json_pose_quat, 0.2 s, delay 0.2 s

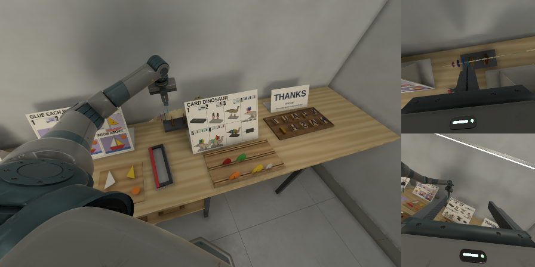R 397 -360 646, 50 86 -7, 85 -48 21, 128. L 657 532 216, 22 20 -95, 69 -73 0, 2. Base. Head 27 49. Camera 124 35 776, 58 30 -76, 46 -89 0
{"right": {"position": [0.397, -0.360, 0.646], "rotation": [0.276, -0.593, -0.429, -0.623], "gripper": 0.128}, "left": {"position": [0.657, 0.532, 0.216], "rotation": [0.055, -0.919, -0.365, -0.140], "gripper": 0.002}, "base": [0.000, 0.000, 0.000], "head": [0.478, 0.862]}

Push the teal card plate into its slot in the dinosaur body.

{"right": {"position": [0.396, -0.360, 0.646], "rotation": [0.275, -0.592, -0.430, -0.624]}, "left": {"position": [0.675, 0.545, 0.197], "rotation": [0.061, -0.914, -0.375, -0.143], "gripper": 0.000}}
